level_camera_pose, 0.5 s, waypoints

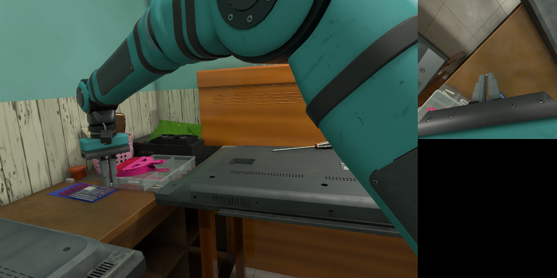R -274 237 676, 0 100 0, -78 0 -62, 7. Camera 320, -1 20 98, 100 5 0
R431559419500600500422500438007

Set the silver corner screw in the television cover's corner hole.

R458557427500600500422500438004
